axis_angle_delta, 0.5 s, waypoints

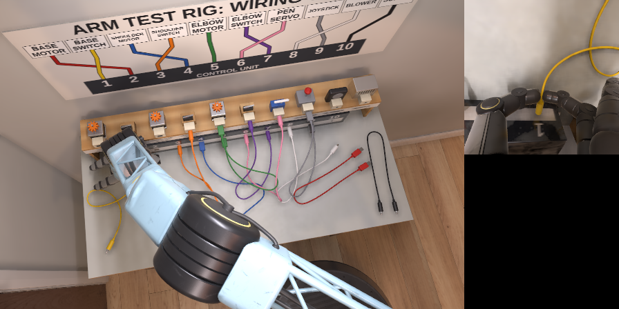R 738 533 22, 14 10 -99, 0 99 10, 1, tips 0 -14 158, 30 120 161, 0 10 160, -30 121 161. Base. Camera 362 338 1157, 28 -8 -96, -27 -96 0

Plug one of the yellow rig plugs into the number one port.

position: 0.6 0.1 0.5; gripper: 0.0; thumb: 0.0 0.5 -0.3; index: 0.0 -1.1 0.9; middle: 0.0 -0.8 -0.4; ring: 0.0 -1.5 1.1
base: 0.0 0.0 0.0
